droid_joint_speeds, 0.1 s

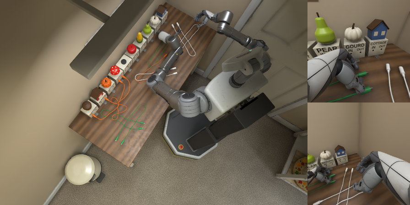R joints 14 47 -16 129 33 -73 76, 599 -273 172, 18 51 -84, 94 -34 0, 40, tips 14 23 134, 25 79 135, 6 79 135, -11 80 131. L joints 44 11 -63 77 -1 -65 117, 709 -92 9, 25 -48 -84, -88 -47 0, 17, tips 16 -27 122, 18 -74 124, 7 -47 80, -11 -43 71. Torso joints 767. Base. Camera -37 611 1513, 21 -20 -96, -55 -84 6

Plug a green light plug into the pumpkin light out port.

[0.01, 0.00, 0.00, -0.03, 0.02, 0.02, -0.01, 0.62, 0.000, 0.000, 0.000, 0.000, 0.000, 0.000, 0.000, 0.000, 0.000, 0.000, 0.000, 0.000, 0.00, -0.05, -0.01, -0.11, -0.02, 0.07, 0.01, 0.89, 0.003, -0.016, 0.000, -0.001, 0.015, 0.000, 0.000, 0.000, 0.000, 0.000, 0.000, 0.000, -0.001, 0.000, 0.000, 0.00]
